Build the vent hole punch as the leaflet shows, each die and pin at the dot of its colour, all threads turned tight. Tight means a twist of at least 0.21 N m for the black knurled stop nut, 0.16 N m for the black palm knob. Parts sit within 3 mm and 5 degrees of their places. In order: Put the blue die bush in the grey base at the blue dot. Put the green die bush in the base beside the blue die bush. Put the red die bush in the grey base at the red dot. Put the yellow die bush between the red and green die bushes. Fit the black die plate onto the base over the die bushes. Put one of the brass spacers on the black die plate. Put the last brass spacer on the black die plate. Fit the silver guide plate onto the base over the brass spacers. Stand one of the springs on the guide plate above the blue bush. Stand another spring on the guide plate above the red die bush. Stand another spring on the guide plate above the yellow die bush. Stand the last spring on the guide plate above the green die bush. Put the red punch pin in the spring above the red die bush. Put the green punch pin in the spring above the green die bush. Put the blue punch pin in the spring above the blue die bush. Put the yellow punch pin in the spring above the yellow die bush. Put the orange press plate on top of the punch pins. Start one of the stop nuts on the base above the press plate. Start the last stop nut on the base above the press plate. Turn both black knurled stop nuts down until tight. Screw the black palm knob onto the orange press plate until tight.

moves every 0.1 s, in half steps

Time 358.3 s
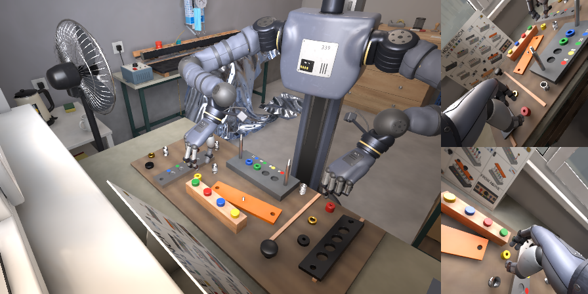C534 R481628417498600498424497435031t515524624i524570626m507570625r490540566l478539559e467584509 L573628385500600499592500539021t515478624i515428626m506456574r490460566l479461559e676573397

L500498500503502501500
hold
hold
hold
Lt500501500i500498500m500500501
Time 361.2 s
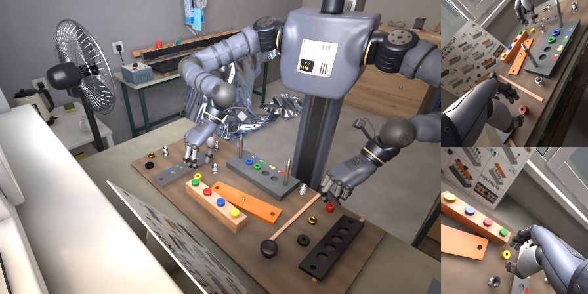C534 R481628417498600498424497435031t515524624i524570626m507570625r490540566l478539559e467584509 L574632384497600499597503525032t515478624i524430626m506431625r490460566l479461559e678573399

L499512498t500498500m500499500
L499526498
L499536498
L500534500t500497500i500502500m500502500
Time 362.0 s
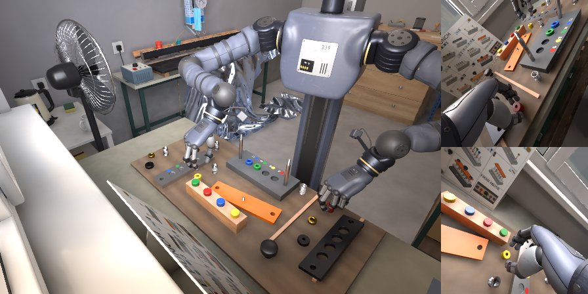C534 R481628417498600498424497435031t515524624i524570626m507570625r490540566l478539559e467584509 L574640384497600499597503525021t515471624i524435625m506435625r490460566l479461559e676575399

Lt500495498i500502499m500503499
Lt501487496i499506498m500506497r500500497l500500498
Lt501486496
R493504499500506500500 L500482500500502500500i499506499m500506498r500500497l501500497
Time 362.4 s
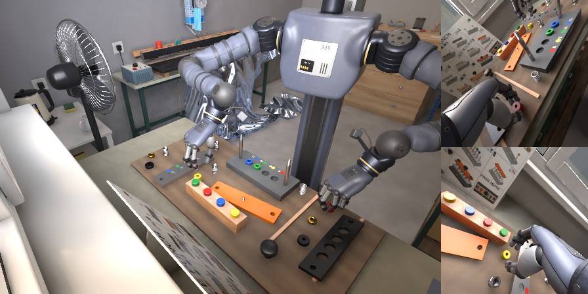C534 R481628417498600498424497435031t515524624i524570626m507570625r490540566l478539559e467584509 L574640384497600499597503525017t516468624i524436625m506437625r490460564l479461558e677575399

R486512498500512500500 L500458500500504500500t501487496m499507497r500500497e504480498
R486516498500512500500 L498430501500506500500t501487496i499507498m499508497r500500497l501500498e503470496
R486514498500510500500 L495408503502508499500i499508498r500500497l500500498e502468495
R490510498500508500500 L482398514502510499500t500486496r500500497l500500498e490476489
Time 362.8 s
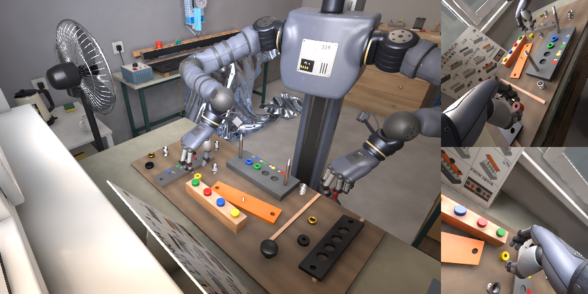C534 R477631417498600498419497442031t515524624i524570626m507570625r490540566l478539559e467585508 L573623385497600500598503520016t516468624i524437625m506437624r490460560l479460555e677570398

L468402526500512500500l500500498e475480482
R498502501501502502500 L447420541500514500500t500486496i499507498m500507498r500499497l500499498e451488471
L428438553500514500500t500487496i499506498l500499498e431496463
L418456563500514500500t500489497i499505498m500506498l500499498
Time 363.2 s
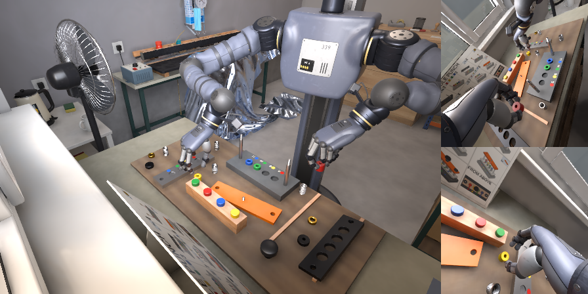C534 R477632417497600498418497443031t515524624i524570626m507570625r490540566l478539559e468585507 L561608394497600500599503510016t515468624i524437625m506437625r490459557l479459552e668567392

L415468567500512500500t500490497r500499499
L413486568500512500500t500491498i499504499m500505498l500499499
L416506564502514499500r499499499
L434542550500514500500r499499499
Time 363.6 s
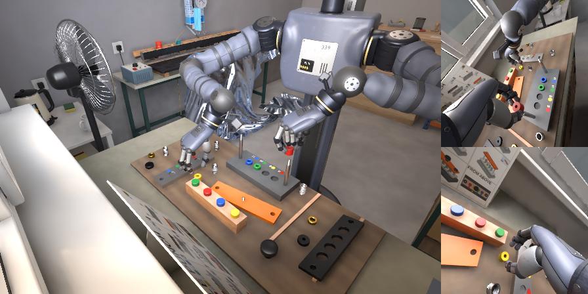C534 R477632417497600498418497443031t515524624i524570626m507570625r490540566l478539559e468585507 L543607408498600500600502500017t515469624i523437625m506437625r490459556l478459551e647570386

L457574534501514502500t499491497r499499499e455532501
L481594519501512502500t499492498i500504499m500504499r500498499
L496596505501510502500t499493498
L501580502501508502500i500503499
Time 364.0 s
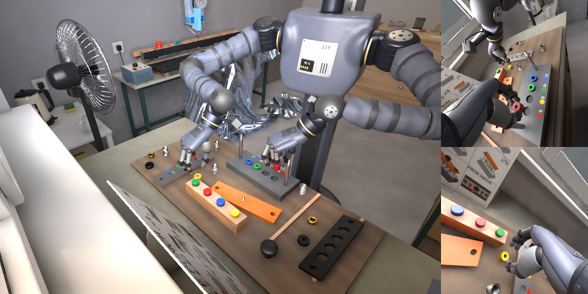C534 R477632417497600498418497443031t515524624i524570626m507570625r490540566l478539559e468585507 L539626411498600501600502492017t515469624i524437625m506437625r490457556l478458551e641578387

L500554500t500494498
L501532502498502501500
L503516501m501504498
L502506499t500492498
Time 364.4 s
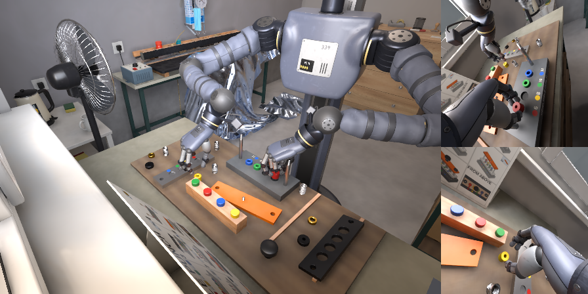C534 R477632417497600498418497443031t515524624i524570626m507570625r490540566l478539559e468585507 L539632411497600500600503491017t515469624i524437625m506437625r490457556l478458551e642582388

Lt500491498i499503499m500505498
Lt500490497i499504499
R500500500
hold
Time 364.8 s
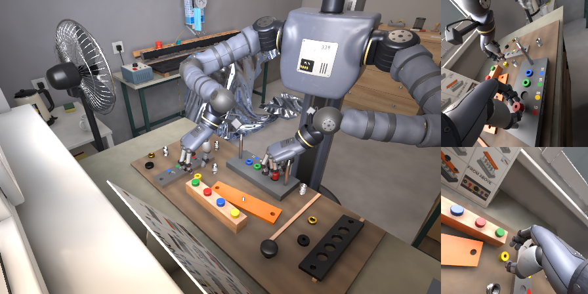C534 R477632417497600498418497443031t515524624i524570626m507570625r490540566l478539559e468585507 L539632411497600500600503491017t515469624i524437625m506437625r490457556l478458551e642582388

hold
R504516498499500498500 L496500502498502488500
R504530495 L492502502498502479500
R501538497 L492504502498500483500
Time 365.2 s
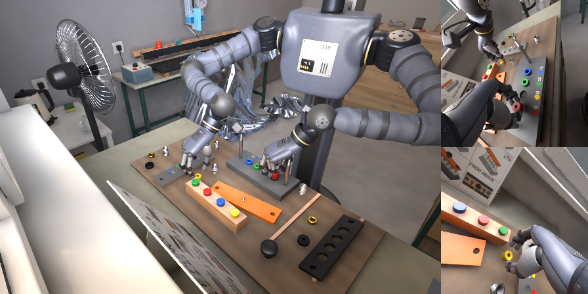C534 R478636416498600498418497443031t515524624i524570626m507570625r490540566l478539559e468587507 L538633411507600500599493490017t515469624i524437625m506437625r490457556l478458551e637581387

R499534498t500504500i500495500m500496500 L496506500
R503522501t500505500i500494500m500495500 L497504499
R503508501i500494500m500495500 L498502501
Rt500504500i500496500m500495500 L501504502501500506500
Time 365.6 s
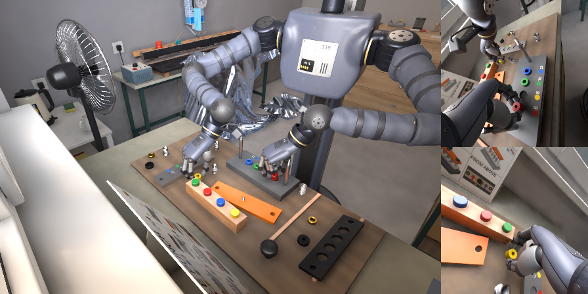C534 R478640416498600498418497443021t515528624i524564626m506566625r490540566l478539559e469589507 L538634411508600499599492490017t515469624i524437625m506437625r490457556l478458551e635581387

Rt500503499i499497499m500498499 L504506500500500513500
Rt500510497i499494498m500495498r500500498l501500498 L506508499501500515500
R502498499t501515495i499493497m499494497r500500497 L506508499502500512500
Rt501515496i499493498m499493498l501500497
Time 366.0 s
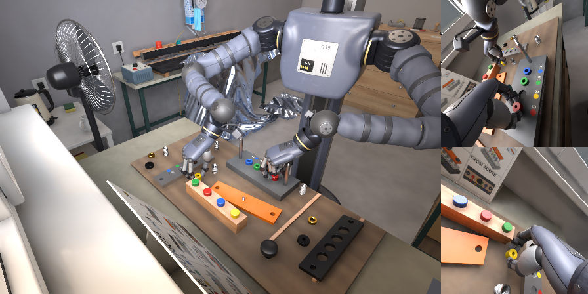C534 R478640416498600498418497443016t515531623i524562625m506564625r490540564l479539558e469589507 L538635411498600500600502490017t514469624i524437625m506437625r490457556l478458551e640583389

Rt501515496i499493498m499492497r500500497 L501500502499500503500
Rt501515495i499493498r500500497l501500498 Lt502490498m500506498
Rt501514496i499492498m500491497l500500498
Rt501513496i499493498m500492497r500500497l500500498 L500500500
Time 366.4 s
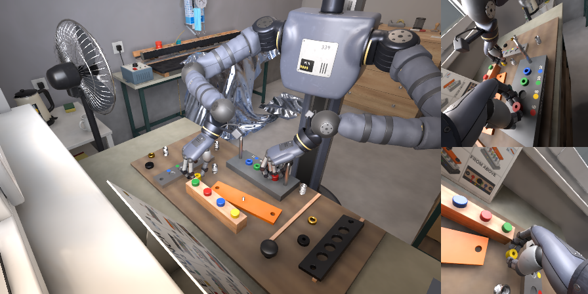C534 R478640416498600498418497443015t516532624i524561625m506564625r490540561l479540555e469589507 L538635411498600500599502490017t515469624i524437625m506437625r490457556l478458551e641584389

Rt500511496i499494498l500500498
Rt500510497i499496499m500494498r500501497l500501498 Lt500495499i500502500m500503499
Rt500509498l500501498 Lt499500500i500501500m500499500
Ri499497499m500495498r500501498l500501498 Lt500501500i500499500m500498500
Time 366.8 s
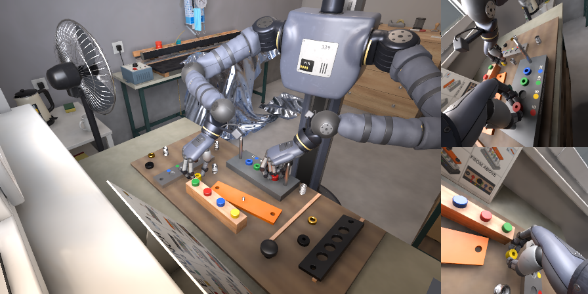C534 R478640416498600498418497443016t515531624i524561625m506564625r490541558l479541552e469589507 L538635411498600500599502490018t515470625i524437625m506437625r490457556l478458551e641584389

Rt500509498 Lt500503500i500497500m500497500
Rt500508498i499497499r499501499l500501499 Lt500503500i500496500m500497500
Rt500507498m500496498r499501499
Rt500506498i500498499 Lt500502500m500497500r500501502l500501501
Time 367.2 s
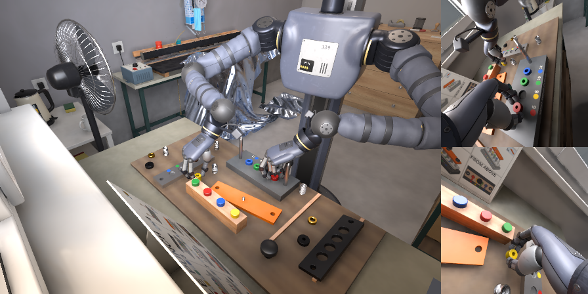C534 R478640416498600498418497443016t515531624i523561625m506564625r490542557l478542551e469589507 L538635411498600500599502490025t515473625i524433625m506433625r490457556l478458551e641584389

Rr500501499 Lr500502506l500501503
Li500499500r500502504l501503504
Rt500509498i499497500m500495499 Lt500501500r500503504l501501505
Rt501512497i499495499m500494498r500501500 L500488500r500502504
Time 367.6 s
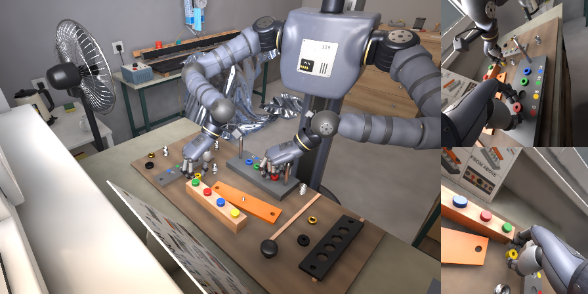C534 R478640416498600498418497443016t515531624i524561625m506564625r490542556l478542551e469589507 L538635411498600500599502490027t515474624i524432625m506432625r490460561l479461556e641584389

L500468500500502500500l500500503
Rm500493497 L500442500500508500500t500508500i500492500m500492500l500501502
Rt500509498m500494498 L500418500501514497500t500517500i500484500m500484500r500500502l500500502
R500488500t500508498i499496499m500495498 L499402498500518496500t500518500i500482500m500482500e485442485
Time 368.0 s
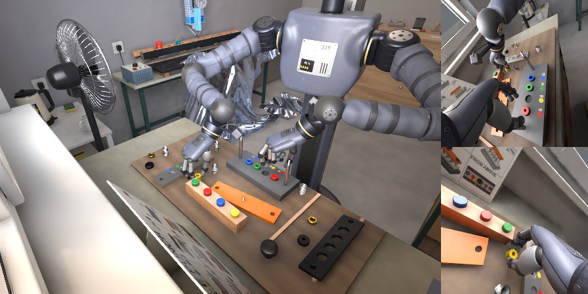C534 R478640416498600498418497443016t515531624i524561625m506564625r490543556l478542551e469589507 L538621411499600500599501483049t515485625i524421625m506421626r490461565l478461559e640578387

R500470500500496500500t500507498i499497499 L498396496499520494500m500488500r500499501
R507446501500490500500t500507498 L507408483499522494500r500499501
R519424501500486500500t500506499i499498500m501496499 L517428464499526494500
R539424502502480499500e488464495 L528462441499528494500
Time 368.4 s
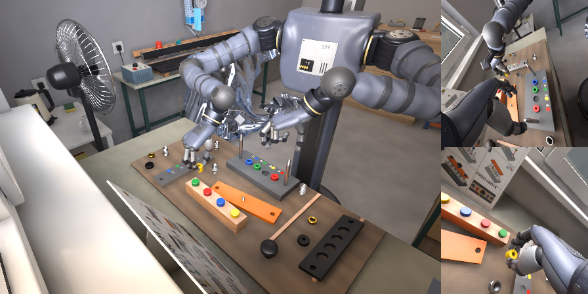C534 R480627416498600498422497437017t515531624i523561625m506564625r490543556l478542551e468585507 L541604406503600499594497466066t515493624i524413625m506413626r490460566l478461559e638568385

R564442501502474499500r500500501l500500501 L536504423499528494500
R584472501500474500500t500505499i500498499m500497499r500499501 L540536412499526494500
R598494503500476500500t500503499i500499499r500499502l501499502 L542550411498524496500
R604508505500476500500t500502499m500498499r500499503l501499502 L540554412496522497500
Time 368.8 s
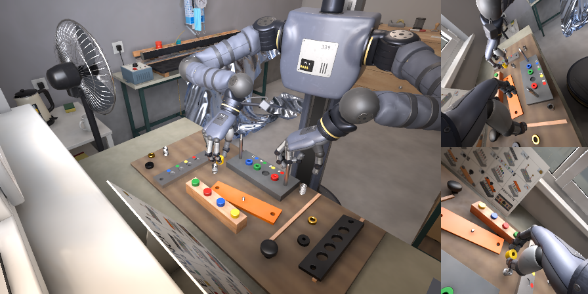C534 R499622417499600498436497424017t515530625i524561625m507564625r490542558l478541553e468583504 L549611387506600497586493450066t515494624i524413625m506413626r490460566l478461559e642570385

R607514503500478500500r500499503l501499503e521514462 L540554412495522496500
R606516504502480499500r500499503 L540554412495522496500
R605516502502480499500t500506499m500497499 L541554413497522495500
R598518503500480500500t500509498i500498500m499496499r500500499l500500499 L539554414497522495500
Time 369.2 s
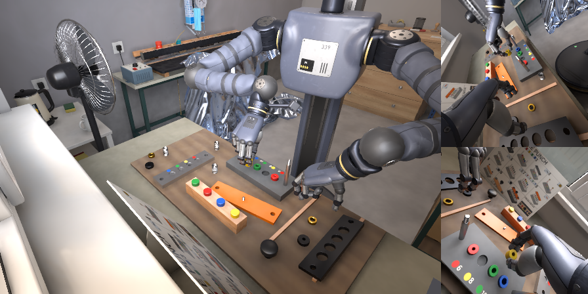C534 R521626418499600498448498415017t515530624i524561625m507564625r490541561l479540555e474587495 L558623369509599494577490437066t515494624i524413625m506413626r490460566l478461559e642574386

R585516503500480500500i500497500r500500497l500500498 L538550417496520497500e474506498
R561520504500484500500m500495498 L532542432495518498500
R532526501t500506498i499497499m500496498r500501498l500501498 L523528452496512497500
R512526501499496498500t500504499i499498499e504508500 L513516473497508499500
